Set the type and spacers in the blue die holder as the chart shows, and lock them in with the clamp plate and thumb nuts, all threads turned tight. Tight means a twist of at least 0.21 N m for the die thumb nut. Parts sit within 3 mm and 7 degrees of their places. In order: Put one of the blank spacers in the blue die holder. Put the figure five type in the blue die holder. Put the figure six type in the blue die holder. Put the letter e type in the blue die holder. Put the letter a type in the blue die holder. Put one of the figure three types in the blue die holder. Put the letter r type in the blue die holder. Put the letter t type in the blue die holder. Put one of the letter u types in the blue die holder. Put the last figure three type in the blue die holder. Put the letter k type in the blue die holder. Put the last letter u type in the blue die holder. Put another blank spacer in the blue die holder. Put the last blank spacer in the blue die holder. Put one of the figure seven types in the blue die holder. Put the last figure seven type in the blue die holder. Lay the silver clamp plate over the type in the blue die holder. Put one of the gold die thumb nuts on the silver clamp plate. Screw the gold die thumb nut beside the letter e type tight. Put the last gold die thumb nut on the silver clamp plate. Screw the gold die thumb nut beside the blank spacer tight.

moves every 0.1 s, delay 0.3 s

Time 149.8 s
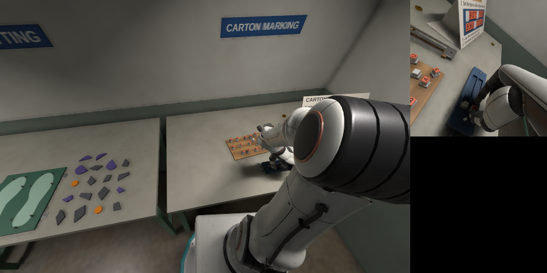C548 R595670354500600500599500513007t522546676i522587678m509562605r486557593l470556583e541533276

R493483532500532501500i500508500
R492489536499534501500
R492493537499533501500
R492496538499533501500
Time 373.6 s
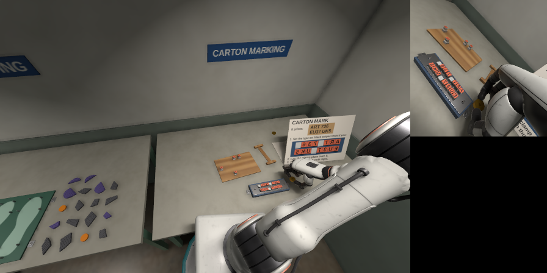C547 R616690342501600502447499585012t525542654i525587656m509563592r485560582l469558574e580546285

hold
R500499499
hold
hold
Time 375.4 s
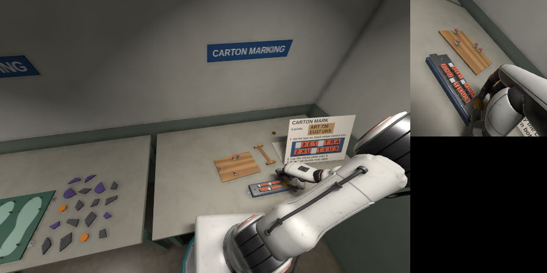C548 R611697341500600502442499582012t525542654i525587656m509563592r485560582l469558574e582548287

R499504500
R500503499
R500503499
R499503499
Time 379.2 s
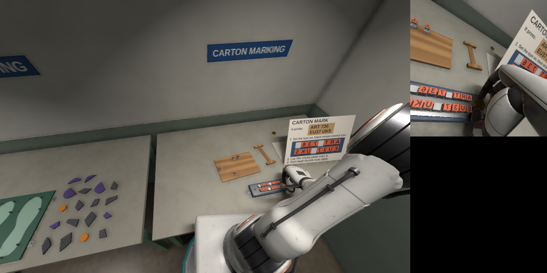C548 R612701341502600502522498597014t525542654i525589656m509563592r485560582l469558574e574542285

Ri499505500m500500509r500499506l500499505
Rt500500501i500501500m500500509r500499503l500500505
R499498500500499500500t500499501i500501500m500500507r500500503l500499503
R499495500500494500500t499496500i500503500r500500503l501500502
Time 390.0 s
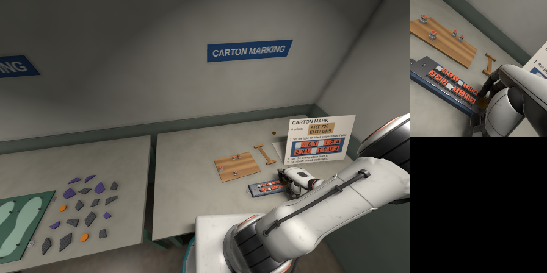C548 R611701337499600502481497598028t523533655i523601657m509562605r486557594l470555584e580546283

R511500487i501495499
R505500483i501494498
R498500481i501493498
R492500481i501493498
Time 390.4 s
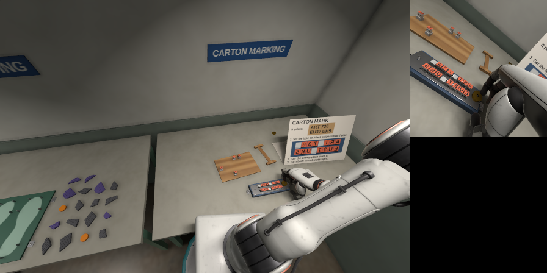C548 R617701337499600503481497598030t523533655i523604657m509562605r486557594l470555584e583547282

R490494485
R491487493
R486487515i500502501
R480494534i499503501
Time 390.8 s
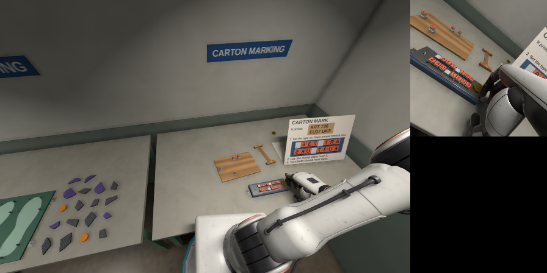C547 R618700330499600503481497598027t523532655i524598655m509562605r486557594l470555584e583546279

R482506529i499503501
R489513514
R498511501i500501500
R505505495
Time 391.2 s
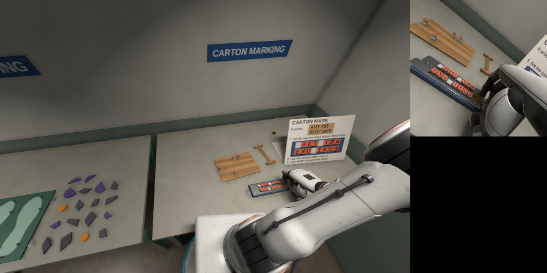C547 R612696335499600502481497598027t523533655i524598656m509562605r486557594l470555584e577543281

R511501496
R513501499
R515501497i500498500
R515500493i500497500
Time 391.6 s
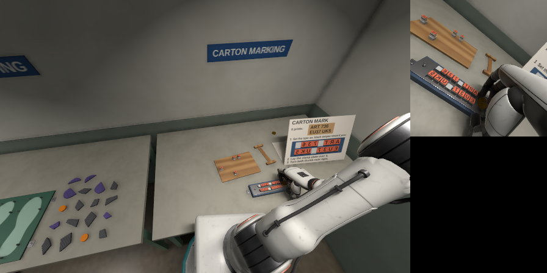C548 R611701337499600502481498598028t523533655i523601656m509562605r486557594l470555584e580545283

R511501488i500495500
R506501483
R498501481i501494500
R492500481i501494499
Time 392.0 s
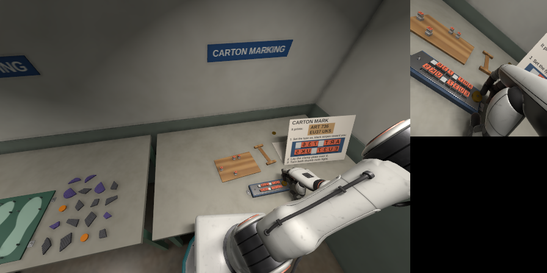C548 R617701337499600503481497598030t523532655i523604657m509562605r486557594l470555584e583547282

R490494485
R491488494
R486488516i500502500
R480494534
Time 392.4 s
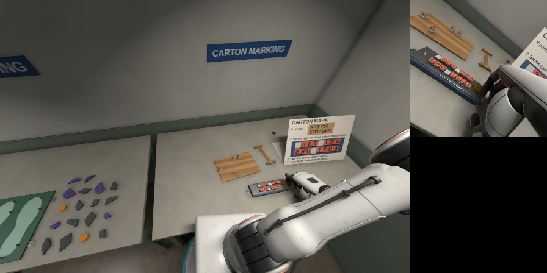C547 R617700330499600503481496598027t523532655i524599656m509562605r486557594l470555584e583546279

R482505529i499503500
R490513513
R499512500i500501500
R506506495
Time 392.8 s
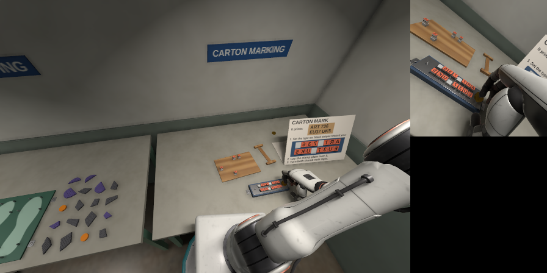C547 R612696335499600502481497598027t523533655i524599656m509562605r486557594l470555584e577543281

R511501496
R513500499
R515500497i500497500
R514500493i500496500
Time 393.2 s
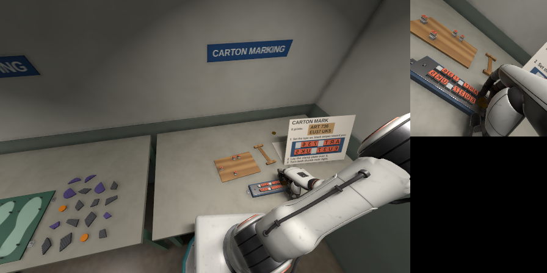C548 R611701337499600502481498598028t523533655i523602656m509562605r486557594l470555584e580546283

R511500488i500495500
R506501483i500494499
R499501481i501493499
R492501481
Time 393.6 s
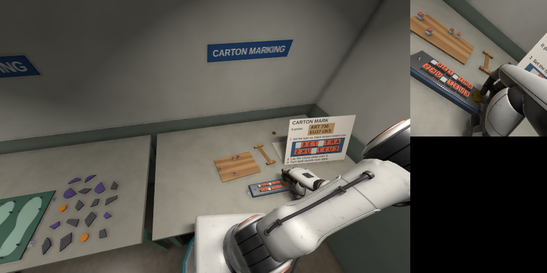C548 R617701337499600503481497598030t523532655i523604657m509562605r486557594l470555584e583547282

R490494485i500496499
R491487493i500499500
R486487516i500502500
R481493534i499503501
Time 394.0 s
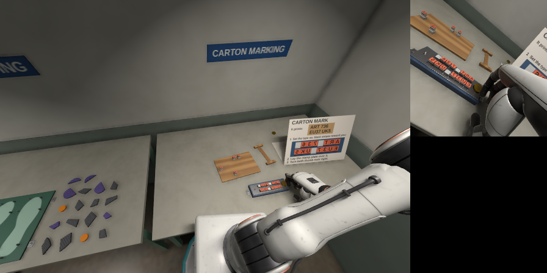C547 R617700330499600503481497598027t523532655i524598656m509562605r486557594l470555584e583546279

R485498526
Ri500502500
R500498500
hold
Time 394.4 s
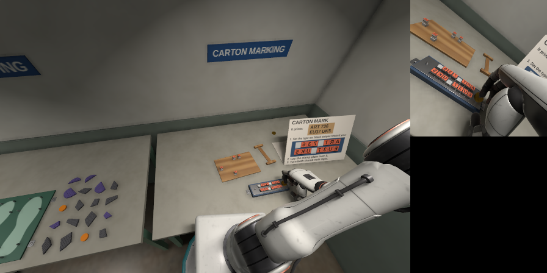C548 R611696337499600502481498598027t523533655i523599656m509562605r486557594l470555584e576543281

R499501500
R496508503
R495514505500500499500
R499512500
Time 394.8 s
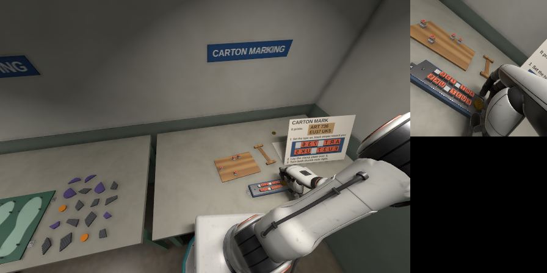C547 R611696337499600502481498598028t523533655i524600656m509562605r486557594l470555584e576543281

R505505494
R511500496
R513500499
R515501497i500497500
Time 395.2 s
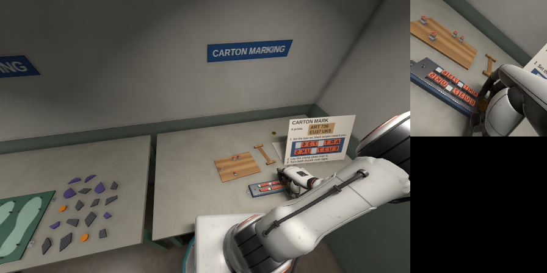C548 R610700338500600502480498598028t523533655i524601656m509562605r486557594l470555584e579545283

R515500493
R511501488i500496500
R506501484i500495500
R498501481i500494500
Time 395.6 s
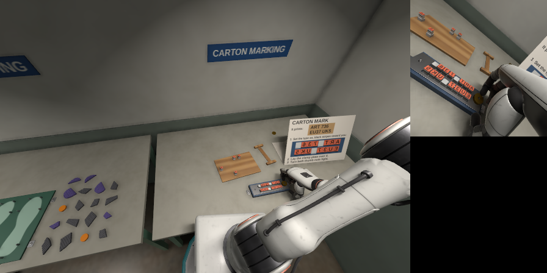C548 R615700337500600503480497598029t523533655i523603656m509562605r486557594l470555584e582546283

R492500481i500495499
R490494485499500500500
R492487494
R487487516i500502500
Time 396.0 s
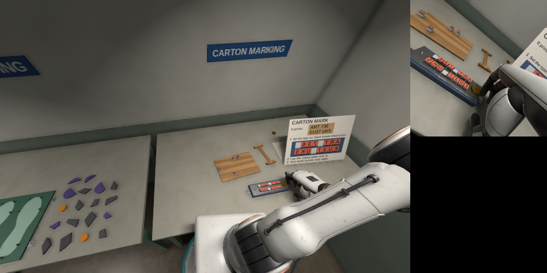C547 R619700332500600503481497598028t523532655i523601657m509562605r486557594l470555584e583547280

R480494534
R482506529
R490513514i500501500
R499511501
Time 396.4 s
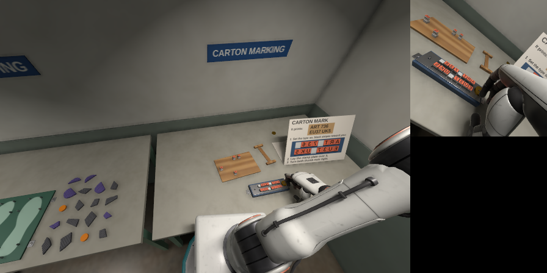C547 R614696331500600503481497598027t523532655i524598656m509562605r486557594l470555584e578543279

R506505494
R511501496
R513500499
R515500497
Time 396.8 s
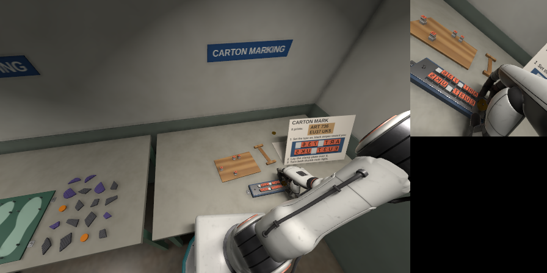C548 R610700338500600501481499598028t523533655i524600656m509562605r486557594l470555584e579545283

R515501493i500497500
R511501488i500496500
R506501484i500495500
R499501481i500494499
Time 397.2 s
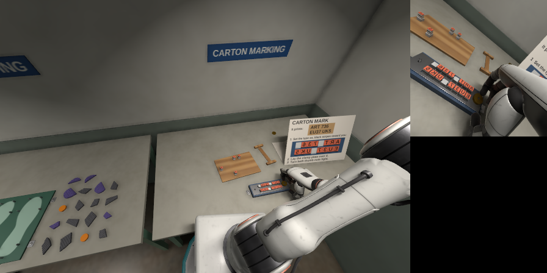C548 R615700337500600503481497598029t523533655i523603656m509562605r486557594l470555584e582546283

R493501481i501494499
R490495484i501494499
R489488493i500497499
R486487516i500502500
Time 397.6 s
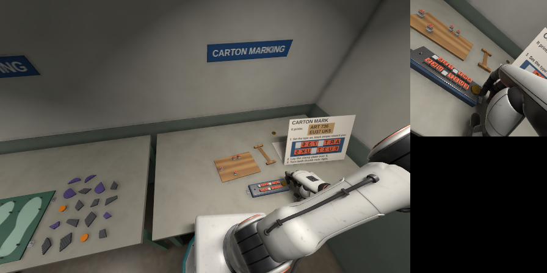C548 R619700332500600503482497598029t523532655i523603657m509562605r486557594l470555584e583546280

R481492534
R486497527
R495498509
hold
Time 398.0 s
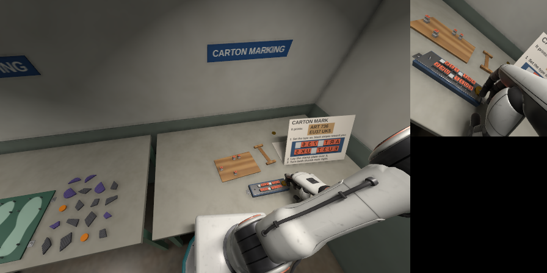C547 R614696331500600503482497598027t523532655i524598656m509562605r486557594l470555584e578543279

hold
R501502508501490500500t501504500i500498500
R503503515501480500500i500499500
R503504512500475501500t500506499i500497499m500500496r500501496l500501497
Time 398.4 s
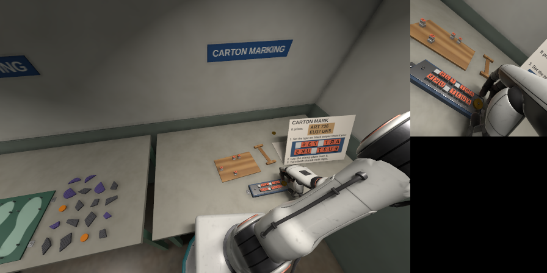C547 R611696337500600502481498598027t523533655i524600656m509562605r486557594l470555584e576543281

R501506504500475501500t500503500i500496501m499500501r500500501l500500501
R499508500500478500500t500501500i500499500m500500501r500500501l501500500
R499509500500483500500i500499501m500500503l501499502
R499506500500491500500i500499500
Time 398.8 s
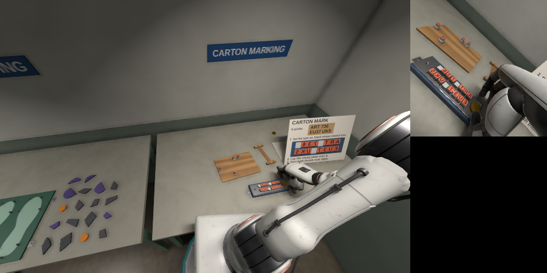C548 R612697342499600503457497590023t524537655i524598656m509562604r486557593l470556584e581547285

Rt500502499i501496499m500500497r500500497l500500498
Rt500500499i500499500m499500500r500500499l500501500
Rt500501500m500500501r500500501l500500501
Rt500500501m500500502r500500502
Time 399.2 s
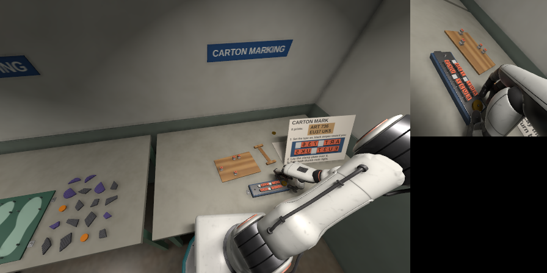C548 R611700342499600503436497577020t524538655i524596657m509562605r486557594l470555584e586552289

R500501500499500500500
R500504500t500501500i500498500
Rt501505500i501495500
hold
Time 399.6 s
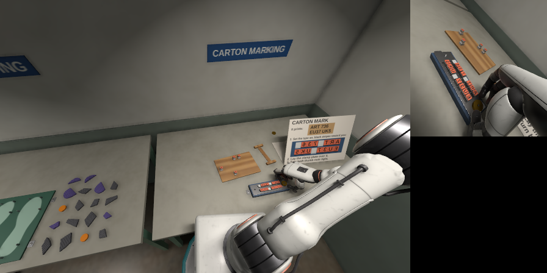C548 R612700342499600502436497577019t524539655i524595657m509562605r486557594l470555585e586552289

R499499500500500500500t500504500i500495500
Rt499497500i500495500
Ri500495500
Ri501495500
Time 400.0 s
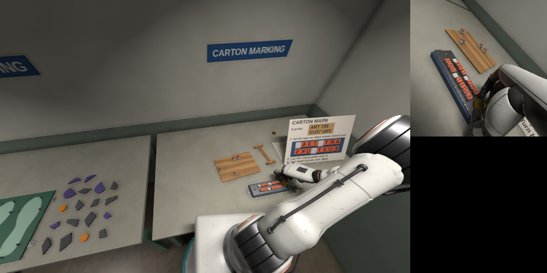C548 R612702342499600502436498577013t525542655i525591657m509562605r486557594l470555585e587553290

Rt501507498i501494497m500500499r500500498l501500498
Rt502515495i502488494m500500495r500500496l501500496
Rt502521491i503482489r500500496
Rt502519492m500500495r500500496l501501496
